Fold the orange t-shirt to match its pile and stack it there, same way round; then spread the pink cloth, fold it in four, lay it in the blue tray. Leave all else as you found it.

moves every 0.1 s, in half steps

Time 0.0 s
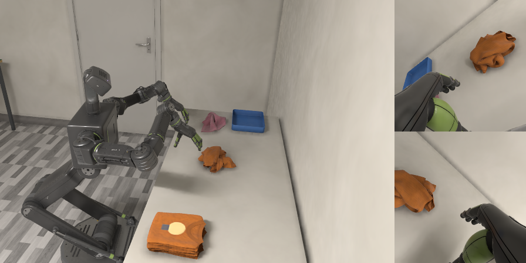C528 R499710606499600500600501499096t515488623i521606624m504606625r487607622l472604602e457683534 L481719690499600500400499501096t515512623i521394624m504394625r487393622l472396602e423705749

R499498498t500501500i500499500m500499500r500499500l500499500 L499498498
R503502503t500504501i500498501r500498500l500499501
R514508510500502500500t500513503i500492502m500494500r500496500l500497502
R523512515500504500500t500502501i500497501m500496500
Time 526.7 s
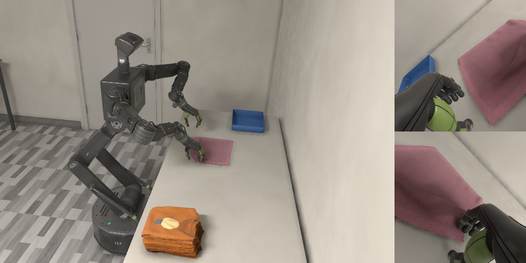C528 R508756651502600501600498510041t515518624i521575625m504575625r487576622l472578609e449681583 L505741722507600499401507514043t515482624i521424625m504424625r488424622l472422609e485674800

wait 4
R498498500
R498500500
R498502500
R498502500
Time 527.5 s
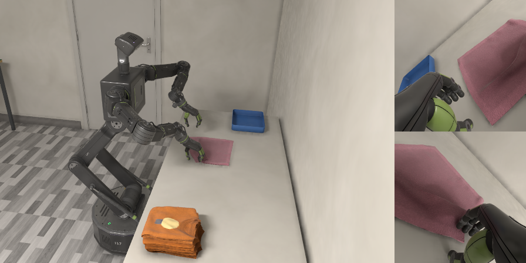C528 R508757651502600501600498510042t515518624i521575625m504575625r487576622l472578609e449682584 L505741722507600499401507514043t515482624i521424625m504424625r488424622l472422609e485674800

R498502500
R498502500
R498502502
hold
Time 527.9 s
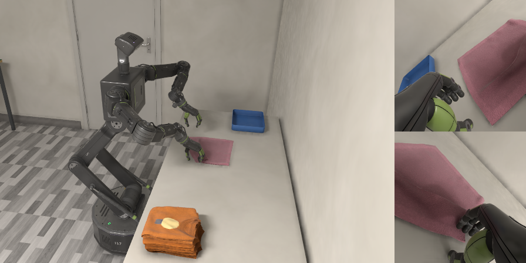C528 R508758651502600501600498510042t515518624i521575625m504575625r487576622l472578609e450682584 L505741722507600499401507514043t515482624i521424625m504424625r488424622l472422609e485674800

hold
hold
R498500500
hold
R498502500
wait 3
R496500501
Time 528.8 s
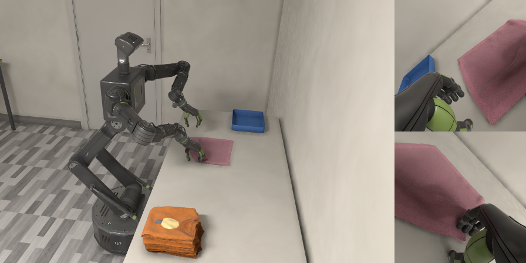C528 R508758651502600501599498510041t515518624i521575625m504575625r487576622l472578609e450683584 L505741722507600499401507514043t515482624i521424625m504424625r488424622l472422609e485674800

R490502501498502500500i500501501m500501501
R486502504
R484502504500504502500
R482502502500504502500i501499500
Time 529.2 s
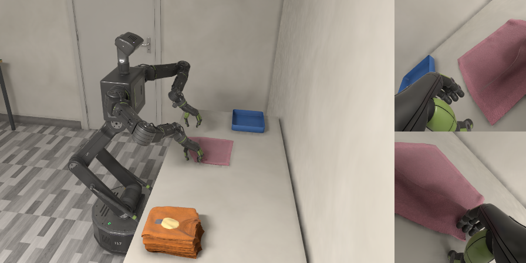C528 R506758652502600500600498508043t515518624i521577626m504576626r487576622l472578609e449683584 L505741722507600499401507514043t515482624i521424625m504424625r488424622l472422609e485674800

R480502503500504502500i501498500
R478502505500506502500m500499500
R478504505500506502500
R478504505500506502500i500498499
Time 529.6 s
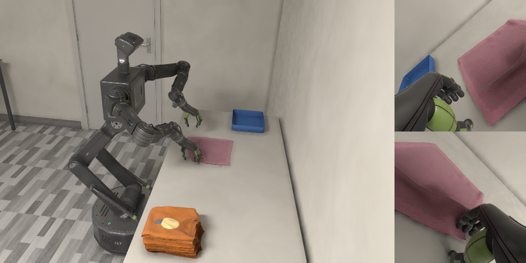C528 R502758653502600500600498504043t515518624i522576626m504576626r487576622l472578609e449685584 L505741722507600499401507514043t515482624i521424625m504424625r488424622l472422609e485674800

R478502503
R477502505500506502500i499498499
R477502505498506502500m500499500
R477502505498506502500
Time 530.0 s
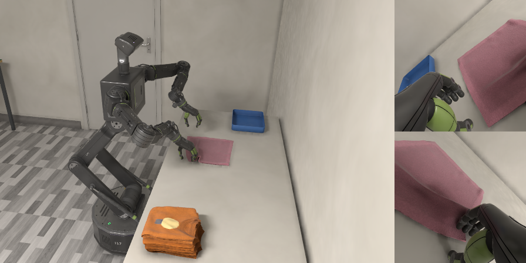C528 R498758654502600500600498500042t515518624i521574625m504576625r487576622l472578609e449686584 L505741722507600499401507514043t515482624i521424625m504424625r488424622l472422609e485674800

R477504505500506502500
R475502506500506502500i500501500
R475502506500506502500m501499500
R477502505500506502500
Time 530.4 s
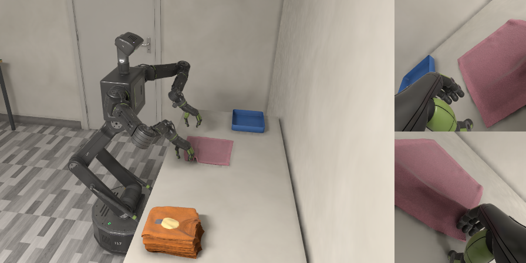C528 R493758655501600500600499495042t515518624i521575625m504575625r487576622l472578609e449688584 L505741722507600499401507514043t515482624i521424625m504424625r488424622l472422609e485674800

R477502505500506502500i500500501
R478502505500506502500m500499500
R478502505500504502500
R478504505500504502500
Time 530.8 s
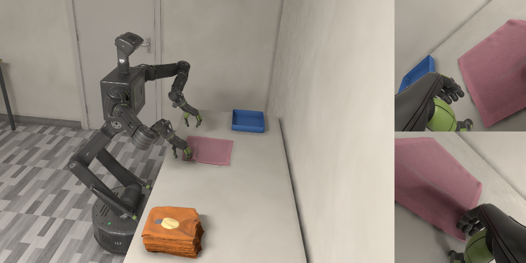C528 R489758656501600500600499491042t515518624i521576626m505575625r487576622l472578609e449689585 L505741722507600499401507514043t515482624i521424625m504424625r488424622l472422609e485674800

R478504505500506502500i501498500
R478502505m499500500
R480502503498504502500
R482502502498504502500i500498499
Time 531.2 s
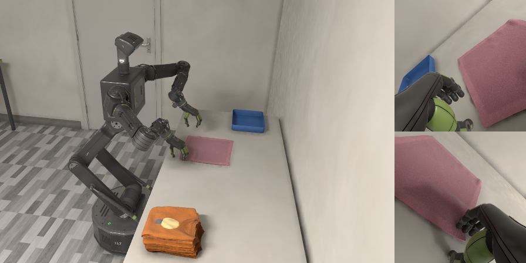C528 R486758656501600499599499488042t515518624i522576626m504575625r487576622l472578609e449691585 L505741722507600499401507514043t515482624i521424625m504424625r488424622l472422609e485674800

R484502502500504502500
R488502502
R492502501500502502500m500500501
hold
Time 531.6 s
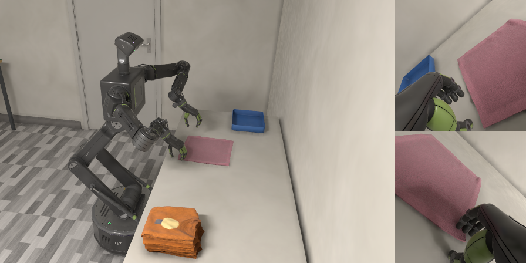C528 R484758657501600500599499486042t515518624i521575625m504575625r487576622l472578609e449692586 L505741722507600499401507514043t515482624i521424625m504424625r488424622l472422609e485674800

hold
R498498500500500500500 L495502497
R498492500500502498500 L491508493500502498500
R500486498499502496500 L487514492
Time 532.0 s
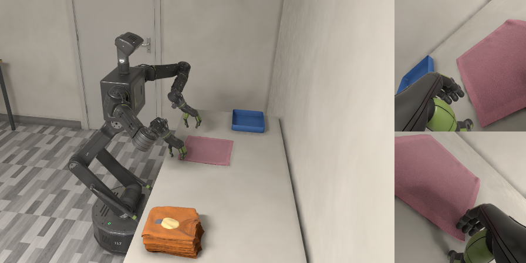C528 R484757657501600499599499485041t515518624i521575625m504575626r487576622l472578609e449692586 L504742721507600499401507515043t515482624i521424625m504424625r488424622l472422609e486675799

R502482498499502494500i500501501m500501500 L485516492500502498500
R502480498499502494500 L484516490500502498500
R502480500499502494500i500501500 L484516488500502498500e510510484
R502480500499502494500 L484518490500502498500e509508481
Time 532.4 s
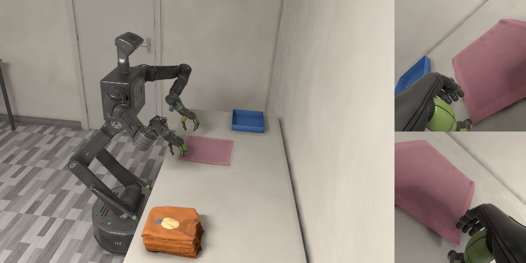C528 R485753656506600499599494484042t515518624i521575625m504576626r487576622l472578609e449691586 L501746718509600498402509516043t515482624i521424625m504424625r488424622l472422609e487678796

R500482500499502494500 L486516490499502496500e508514483
R500484500499502494500 L489514491
R500486500 L489510493500502498500
R500492500500500498500 L494506497
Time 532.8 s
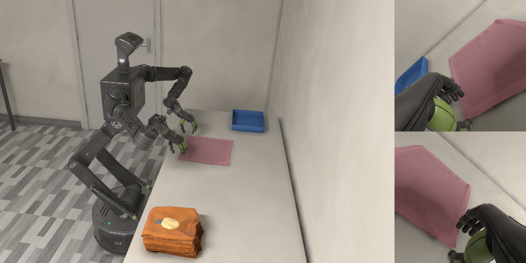C528 R485750656509600498598491483042t515518624i521576625m504576626r487576622l472578609e450690586 L499749717510599498402511518043t515482624i521424625m504424625r488424622l472422609e488681793

hold
R498498500 L498498500
hold
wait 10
R520490497 L518490498500500502500
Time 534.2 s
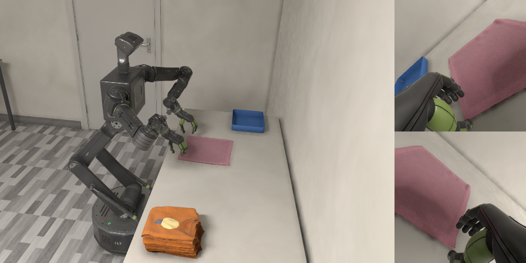C528 R485750656509600498598490483042t515518624i521576625m504576626r487576622l472578609e450690586 L499749717510599498402511518043t515482624i521424625m504424625r488424622l472422609e489681793

R546482494500500502500e508474499 L540484494
R559478490e508470499 L551480491501500504500
R565478491501500504500e508474499 L557482490
R571478490e513474504 L563480489501500504500
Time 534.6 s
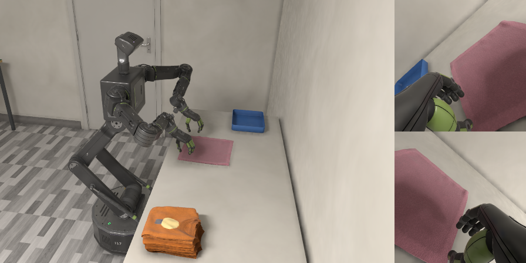C528 R498746654507600498598493483042t515518624i521576625m504576626r487576622l472578609e451685586 L509746715508600499402508518043t515482624i521424625m504424625r488424622l472422609e489677793

R575482490500502502500 L567482489501500504500
R579484489503502504500 L573486488501500504500
R581488489503500504500 L577490487501500504500e510486483
R585492488500500502500 L579494487501500504500e513488474
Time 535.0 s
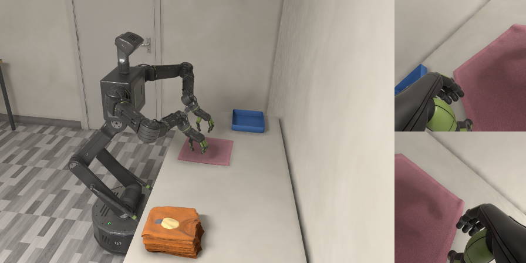C528 R515743652504600499598496482042t515518624i521576625m504576626r487576622l472578609e455681588 L525743712504600499402504518043t515482624i521424625m504424625r488424622l472422609e491673790

R585496488500500502500 L579498487e514494470
R583500488500500502500 L581502487500500502500
R583504488500500502500 L581504487500500502500
R579510489500500502500e531500534 L579510487500500502500
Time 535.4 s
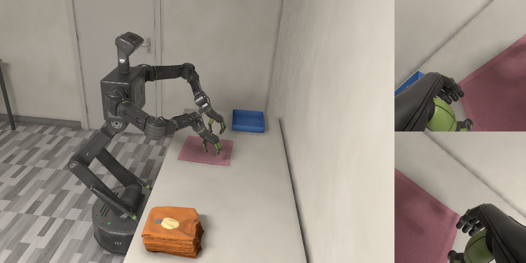C528 R535744649501600500598499482042t515518624i521576625m504576626r487576622l472578609e462681594 L544744709501600500402501518043t515482624i521424625m504424625r488424622l472422609e494673783

R575514490500500502500e534502540 L575514490500500502500
R571514490e532508542 L571516490
R568516493500500500500e530514544 L567516491500498500500
R559518492500500500500e528516545 L559516492500498502500
